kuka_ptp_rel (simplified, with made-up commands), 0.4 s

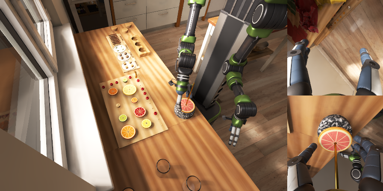R joints -43 26 98 0 -80 -152, 491 216 921, -12 30 -95, -93 -38 0, 95, tips 0 -57 145, 12 55 147, -12 56 147. L joints 48 -14 115 -10 -112 -15, 289 478 717, 31 34 -89, -76 -47 -45, 126, tips 0 75 145, 12 -74 147, -12 -74 147. Torso joints 555. Base. Camera 956 525 1640, -33 -52 -79, -84 54 0

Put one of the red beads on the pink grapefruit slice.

R: PTP_REL {A1 0.00, A2 -0.02, A3 0.17, A4 -0.01, A5 -0.15, A6 0.00}
R: GRIP(108.4)
R: SET_thumb({thumb_x 0.0, thumb_y -5.0, thumb_z 0.0})
R: SET_index({index_x 0.0, index_y 4.8, index_z 0.0})
R: SET_middle({middle_x 0.0, middle_y 3.6, middle_z 0.0})
